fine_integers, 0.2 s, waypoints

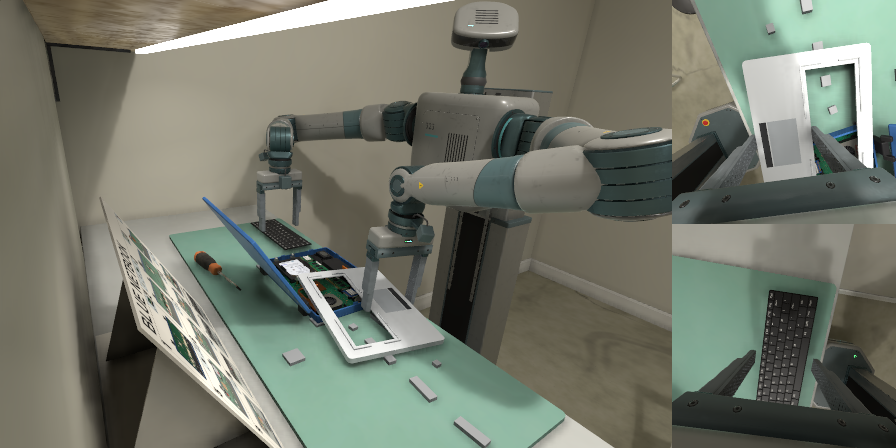R 463 -314 49, 0 0 -100, -100 -2 0, 102. L 444 179 36, 4 -6 -100, 98 -17 5, 97. Base. Camera 955 699 462, -54 -77 -34, -83 55 6
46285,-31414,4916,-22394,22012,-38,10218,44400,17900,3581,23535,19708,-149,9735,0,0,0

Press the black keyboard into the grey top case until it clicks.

46294,-31427,4905,-22395,22013,-42,10218,44358,17888,3608,23547,19706,-153,8729,-1,8,-1
